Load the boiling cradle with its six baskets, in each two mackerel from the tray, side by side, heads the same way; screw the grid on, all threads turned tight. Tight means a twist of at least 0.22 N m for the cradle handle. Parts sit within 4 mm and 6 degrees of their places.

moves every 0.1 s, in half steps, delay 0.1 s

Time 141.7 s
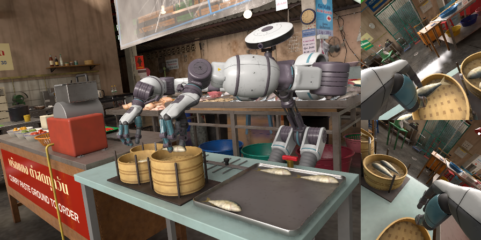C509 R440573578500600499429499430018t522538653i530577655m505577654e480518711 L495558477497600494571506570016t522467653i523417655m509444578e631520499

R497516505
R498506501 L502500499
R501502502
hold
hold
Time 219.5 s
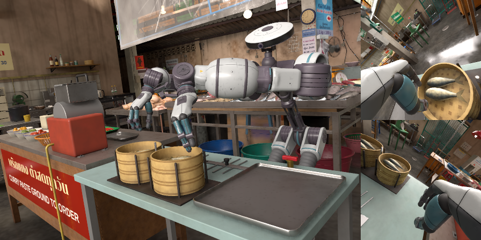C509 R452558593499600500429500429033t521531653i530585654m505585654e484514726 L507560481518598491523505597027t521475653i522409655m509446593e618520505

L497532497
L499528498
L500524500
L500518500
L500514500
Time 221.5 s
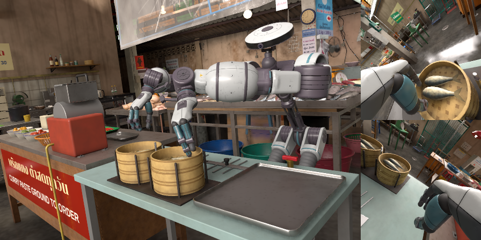C509 R452558593500600500429500429033t521531653i530585654m505585654e484515726 L506564482518598491523504597027t521475653i522409655m509446593e618521504

L502468499
L500482500
L500494500
L500496500
hold
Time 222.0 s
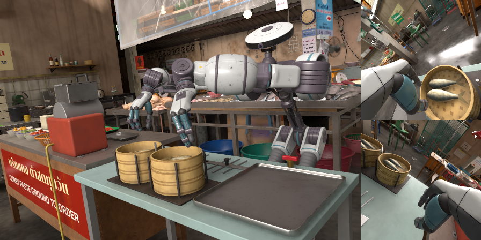C509 R452558593500600500429500429033t521531653i530585654m505585654e484515726 L506556482518598491523504597027t521475653i522409655m509446593e618517505

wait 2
Lt500501500i500498500m500500501
Lt500509501i501488501m499499513
Lt500523502i500475501m498487538
Lt500532500i503473500m497452555
Lt500526497i503477497m498429543
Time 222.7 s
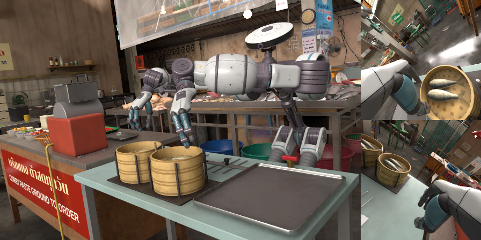C509 R452558593500600500429500429033t521531653i530585654m505585654e484515726 L506556482518598491523504597057t521492655i522389657m507439623e618517505

Lt500516497i507486497m499441519
Lm500474501
Lm500491499
hold
R502500499 Lt500495501i500506501m500504500
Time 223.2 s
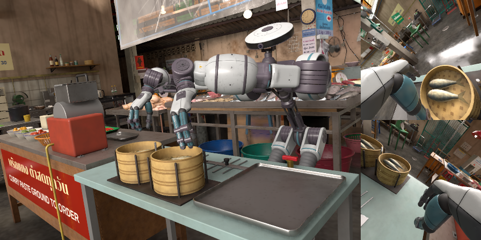C509 R452558593500600500429500429033t521531653i530585654m505585654e484515726 L506556482518598491523504597119t521514652i530371653m505372654e618517505

R509500495 L506498508502504499500t500491501i500510501m500509500
R521502488500496500500 L515498521503510500500t500489501i500511501m500511500
R544508474500492500500 L531496541504518502500t500489500i500510500m500511500
R563516464499488498500 L545498558504526505500t500490500i500510500m500511500e568506470
R580526455499486498500 L557498572507534505500t500490500i500510500m500511500e581508467
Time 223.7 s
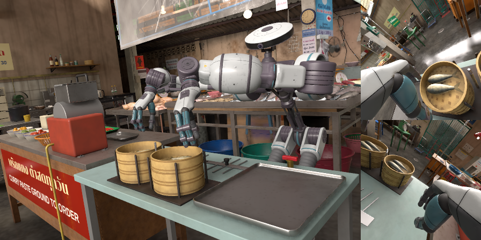C509 R456559591500600500431499428033t521531653i530585654m505585654e484515725 L509556486517598491529503596097t522501653i530384655m505383654e622518503

R586532453500484500500 L562502579508538506500t500490500i500510500m500510500e587512467
R587540452500484500500 L563510583509538505500t500489500i500510500m500510500e585520471
R584544451502482499500 L562518581509538505500t500489500i500511500m500511500e583524476
R584544451500482497500 L560524580511538504500t500490500i500511500m500511500e582526480
R584544451499484498500 L559534578511538504500t500491500i500511500m500511500e581532482
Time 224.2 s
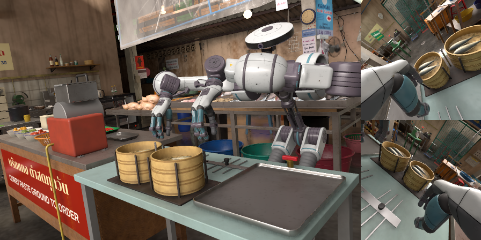C509 R479568577500600500443500418033t521531653i530585654m505585654e481516715 L525558508508599492560501580059t521483653i530403655m506403654e643522495

R584542451499484498500 L558544574509538505500t500491500i500510500m500510500e579536486
R583540453499484498500 L553556568509538505500t500491500i500505500m500504500e573542492
R572534459500486500500 L544568557509538505500t500497500i500503500m500503500e573546494
R560524466500488500500 L535576546509536505500t500497500e570546497
R539516478 L524570529508530504500t500499500i500502500m500501500
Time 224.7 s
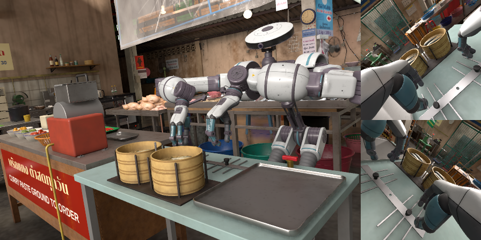C509 R499578565500600500454500411033t521531653i530585654m505585654e478519701 L538571525502600497583500556038t521472653i530414655m506413654e662531492

R523510487499496498500 L514556517507522502500t500494499i500504499m500502500
R511506494 L505536506505514503500t500499500i501500500m500499500
L501520502t500496499i500502500m500501500
R502502499500498500500 L500508500501504502500t500501500i500498500
L500504500i500499500
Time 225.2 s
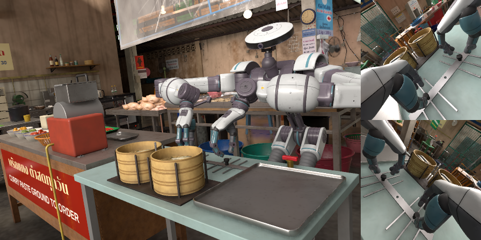C509 R504580563501600499457500410033t521531653i530585654m505585654e477520697 L541581528499600500590500543032t522468653i530416654m506415654e671538492

hold
L500502500m500499500
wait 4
R501498502
hold
hold
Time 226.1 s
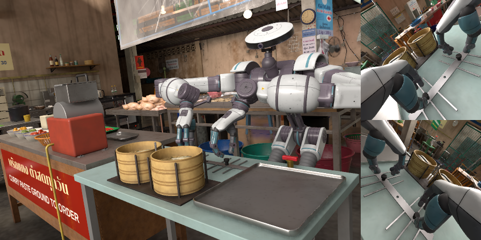C509 R504580563501600500458500409033t521531653i530585654m505585654e477520697 L541582528499600500591500542034t521469653i530415654m506414654e671538492

hold
R500510500 L501508502502500499500
R502522499 L501518504
R502534499e499510498 L501532504
R499538498498502501500e501512494 L501538502
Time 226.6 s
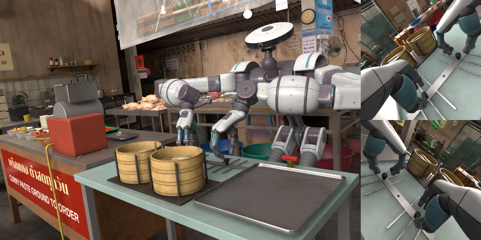C509 R504583563501600500458500409033t521531653i530585654m505585654e477521696 L541584529500600501591500542034t521469653i530415654m506414654e671539493

R500534500e500510497 L500534500
R500524500e500510497 L500524500
R500512500 L501514502
R500506500
hold
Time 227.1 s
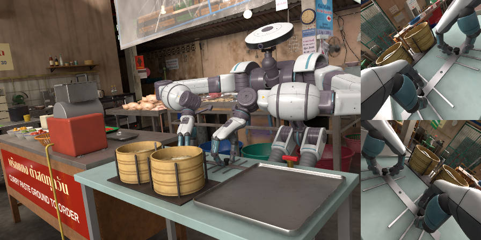C509 R504589562500600499457499410033t521531653i530585654m505585654e477523696 L541591529500600501591499542034t521469653i530415654m506414654e672543493

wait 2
Rt500504500i500498500m501498500 Lt500498500i500502500m500503500
Rt500507500i500495500m501494500 Lt500494500i500506500m500506500
Rt500510500i500491500m500491500 Lt500491500i500509500m500509500
Rt500509500i500490500m500490500 Lt500490500i500510500m500510500
Rt500503500i500496500m500496500 Lt500494499i500504499m500502500
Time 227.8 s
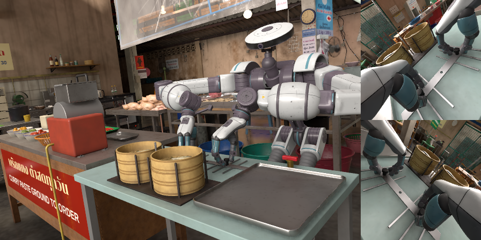C509 R504589562500600499457499410021t521538653i530580654m506579654e477524696 L541590529500600501591500542022t521464653i530421654m506420654e672543493

Rt500497500i500496500m500501500 Lt502483494i499510496m500504498
Rt501506498i500497499m500498499 Lt504471488i499517492m501507495
Rt502520493i500489496m500493497 Lt504470487i499519492m501510495
Rt503526491i499485494m500491497 Lt504470488i499521492m501511496
Lt504471488
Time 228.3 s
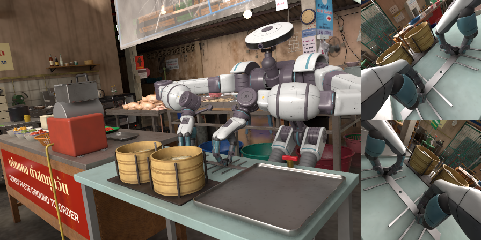C509 R504589562500600499457499410012t521542652i530574654m506575654e477524696 L541591529500600501591499542010t522456651i530426653m506424653e672543493

R500490500 L500490500i500521492
R498478501 L500478500
R497458500t503521493 L499458498e499474496
R496440498i500487496 L497440497t503472488i499520492e492466496
R490422490t503523492i500486495m501491496 L491420492e488458495
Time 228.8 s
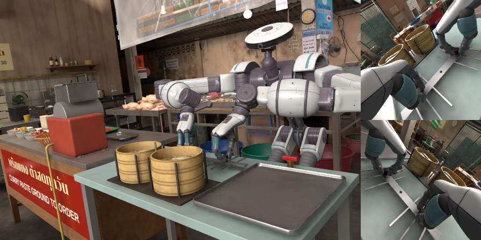C509 R504584562500600499457499410011t521543652i529573654m505575654e477522696 L541585529500600501591500542010t522456652i531426654m506425654e671541493

R480408482t503525491i500484494 L482408484e481458495
R467404470t503527490i499482493m501489496 L469402471t503473489i498518492e473454496
R457408460t503525491i499483494 L457408460e463456499
R448422449i499484494 L447420451e454462501
R440430443501500502500t502523492i499485495m501490496 L440430443t503474490i499518493e453468502
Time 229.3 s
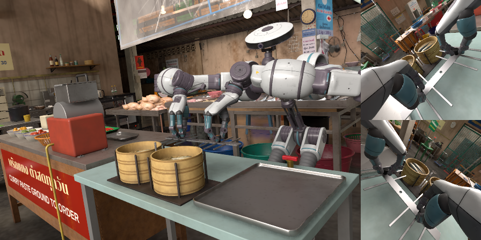C509 R498564557500600499457499410010t521543652i531573654m505574654e477513693 L535565524500600501591499542010t522456652i530427653m506425654e666530492

R434442438t502521493i499487495m501491496 L435440440e451474504
R430450433t502520493i498488495m501492496 L431448435e445474506
R426460432t502518494i498490496 L427458433e442480509
R424468430m501493497 L424468430t503475490i499517493e439484511
R423476429498500501500 L423476429e436488514
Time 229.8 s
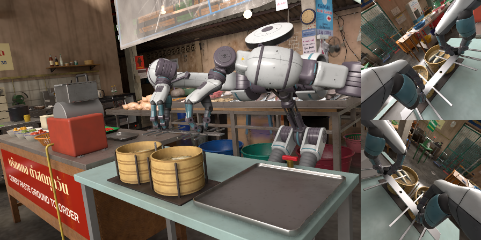C509 R479549540500600500457500410011t521542653i530573654m505574654e478507679 L517550506501600502591499542010t522456652i531427653m506425654e652523493

R422486427 L425486427e433492516
R426496429 L426496429e437498518
R430504433 L431504435e443498519
R445514449 L447514451e453500515
R466516468 L465514470
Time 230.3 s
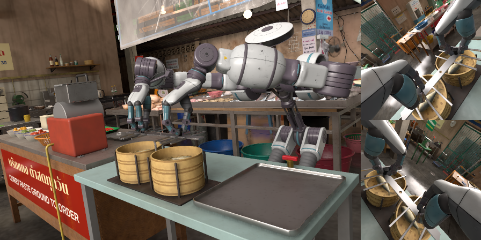C509 R461547522501600500457501410011t521542653i530573654m505575654e480507661 L498548489501600502591498542010t522456652i531427653m506425654e635521498

R483512486 L483512486
R495506494 L495506494
L499504498
hold
R500500500
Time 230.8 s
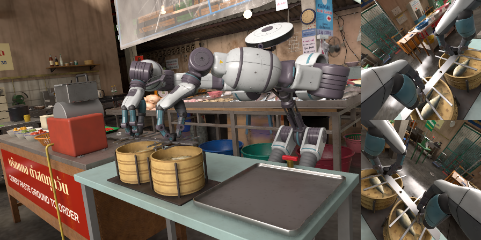C509 R457550519500600500457500410011t521542653i530573654m505575654e481509656 L494551485500600501590499543010t522456652i531427653m506425654e630522499

hold
Rm501491496
hold
hold
hold
R501498502
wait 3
R503498500 L501500502501500502500
R504500502501502502500 L503504503503502503500
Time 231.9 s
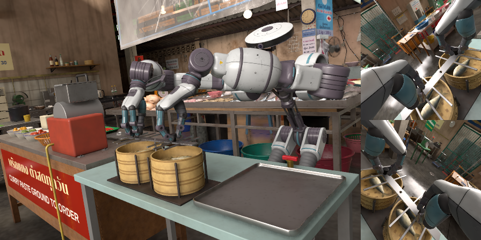C509 R457550519500600500457500410011t521542653i530573654m506575654e481509656 L494551486500600501590500543010t522456652i531427653m506425654e630522499

R505504503 L504508502
R504506502 L503510500
R501510502 L501510502
R500510500 L498510501
R500512500 L498510501
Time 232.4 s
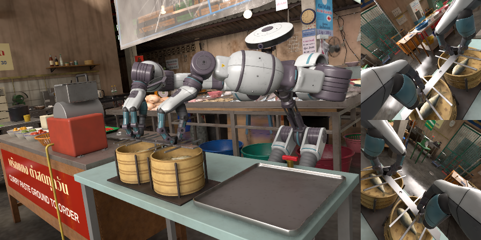C509 R458551520499600500456500410011t521542653i530573654m506575654e481509657 L495553486499600502591500542010t522456652i531427653m506425654e632524499

R503510500 L500508500
R503510500 L501508502
R503508500 L501508502
R500510500 L500510503
R500510500 L498510501
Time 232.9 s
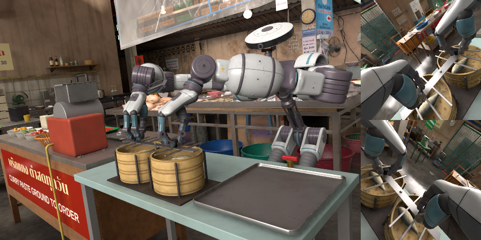C509 R458555520499600500456500410011t521542653i530573654m506574654e481511657 L495556486499600502591500542010t522456652i531427653m506425654e632525498

R500510500 L498510501
R502508499 L501510502t504476490m501511494
R503508500 L501508502
R503506500e500496500 L501508502
R500504500 Lt504473489i498517493m500511495
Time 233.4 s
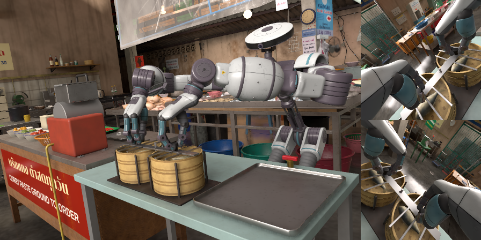C509 R458557520499600500456500410011t521542653i530573654m506574654e481512657 L495559486499600502591500542010t522456652i531427653m506425653e632527498

R500502500 L500502503t504472489i498519493m500512495
Lt504472488i499519492
hold
Lt505473489i499519492
Rt502514496i500493498m501493497 L500500500t503480493i498513495m501509496
Rt501505499i500497499m500497499 Lt501493498i499504499m501503499
Rt500499500i500501500m500501500 Lt501500500i500499500m501500500
Lt501501500m500500499
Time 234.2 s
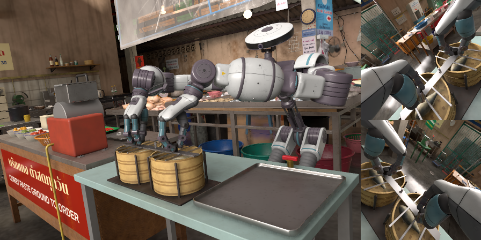C509 R458558520499600500456500410011t521542653i530573654m506575654e481512657 L495560486499600502591500542009t521456652i530428653m505425653e632528498

Rt500499500m500501500 Li500499500m500500499
Ri500501500 Lt500501500i500499500m500500499
Rt500497500i500503500m500503500 Lt500502500i500497500m500498500
Rt500493500i500508500m500507500 Lt500508500i500492500m500493500
Rt500491500i500511500m501509499 Lt500510501i500489501m501491501
Ri500507500m500506499 Li500493501m501494501
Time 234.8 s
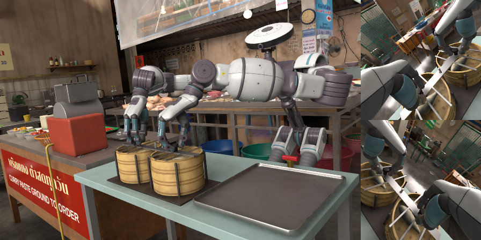C509 R458558520499600500456500410021t521537653i530578654m505580655e481512657 L495560486499600502591500542020t521461652i531422654m505420653e632528498

Rt501497500m500502500 Lm501499501
Li499500500
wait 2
R500498500 L500498500
R500488500 L500486500
R500476500 L501472502
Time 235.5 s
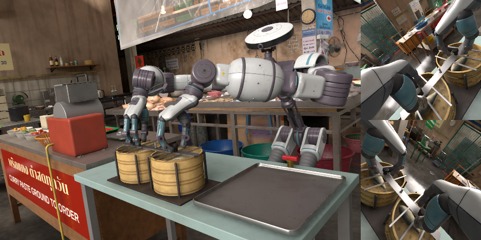C509 R458558520499600500456500410034t521531653i530585654m506585654e481512657 L495560486499600502591500542033t521469653i530415654m506415655e632528498

R498462504 L510458502500498500500e509474498
R495456512500502500500 L525456505
R483456532498506501500 L556462511500494500500
R470464555500512500500 L585480518500492500500
R457470577500514500500e489484566 L605498520500490500500
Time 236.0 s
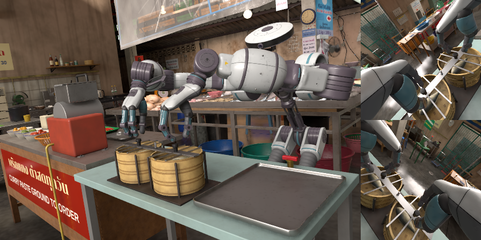C509 R457549522499600500455499411034t521531653i530585654m506585654e481508659 L500551487499600502590500543033t521469653i530415654m506415655e636523497

R453472588500514500500e490484576 L610508524500490500500
R448478594500516500500e491490580 L613520524500488497500e607506482
R449484596502516499500e494498578 L611528525500490497500e604510487
R448486594502516499500e495498576 L610534524500490497500e603512493
R447490596502516499500e498500577 L610540524502490499500e607516498
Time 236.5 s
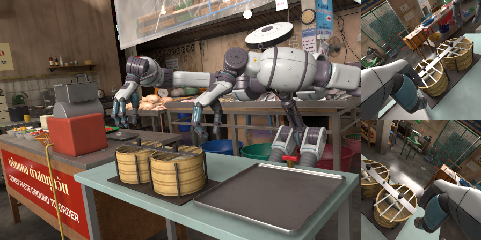C509 R445543544499600499443499418034t521531653i530585654m506585654e478506678 L527553493498600500586502552033t521469653i530415654m506415655e663525492

R447494596502516499500e500502575 L610544524503490497500e605516502
R448496594500516500500e503504573 L609546522503490497500e602514507
R454500582500514500500 L607546523500488497500
R461504569502512499500 L607546523500488497500
R474508547502508499500 L607546523500490497500
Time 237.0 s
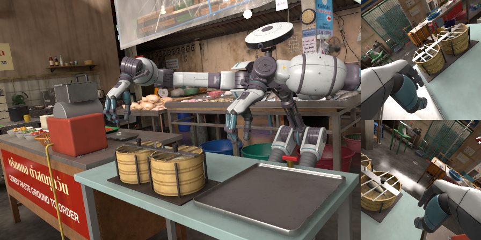C509 R432541568499600499433499426034t521531653i530585654m506585654e478507697 L554564499498600500580501559033t521469653i530415654m506415655e689529493

R486506527500506500500 L607544520502490499500
R495504512 L610542521502490499500e606498532
R497504505 L609536522502490499500e603492537
L599530522500490497500e594490536
R498500501 L585524518502492499500
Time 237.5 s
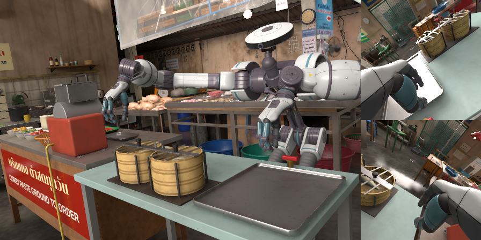C509 R428543575500600499429499429034t521531653i530585654m506585654e479509703 L579573504498600500575501566033t521469653i530415654m506415655e716530500

L560520513502494499500
L536512506
L515506503
L507504499
hold
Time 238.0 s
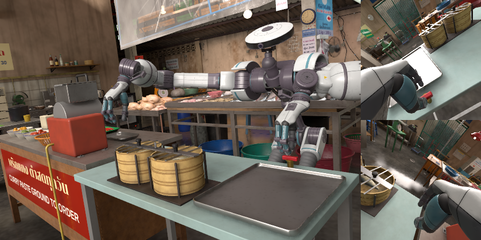C509 R428543575500600499429499429034t521531653i530585654m506585654e479509703 L596578508499600500572501570033t521469653i530415654m506415655e730529506

hold
hold
L501508502500498500500
L503518503500496500500
L503530503
L501536502
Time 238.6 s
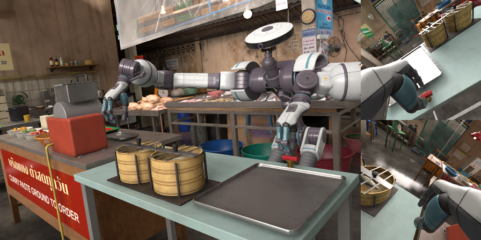C509 R428543575500600499429499429034t521531653i530585654m506585654e479509703 L596580508499600500571501571033t521469653i530415654m506415655e731529507

L500534500
L500526500
hold
L500504500
hold
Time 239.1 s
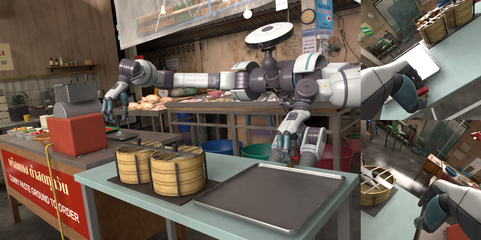C509 R428543575500600499429499429034t521531653i530585654m506585654e479509703 L596587508499600500570500571033t521469653i530415654m506415655e731531507

hold
Lt500497500i500503500m500504500
Lt500496500i500504500m500505500
Li500504500m500505500
Lt500497500i500504500m500505500
Lt500497500i500504500m500505500
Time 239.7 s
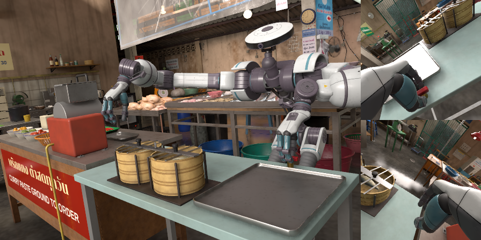C509 R428543575500600499429499429034t521531653i530585654m506585654e479509703 L596587508499600500570501571025t521465653i530419654m506420655e731531507

Lt500497500i500504500m500505500
Lt500497500i500504500m500505500
Lt500497500i500505500m500506499
Lt500496500i500505500m500506499
Lt500501500i500505500m500501500
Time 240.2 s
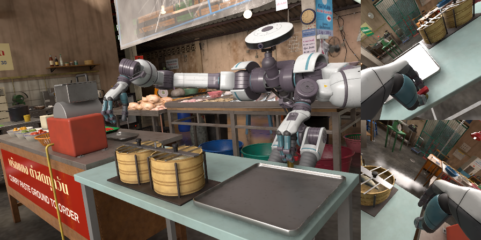C509 R428543575500600499429499429034t521531653i530585654m506585654e479509703 L596587508499600500570501571015t521461653i530425655m506428655e731531507

Lt501494498i500503498m500501499
Lt502480494i500511496m500506497
Lt504467488i500518492m501511495
Lt504465486i499521491m501512494
L500492500i499523491m501513494
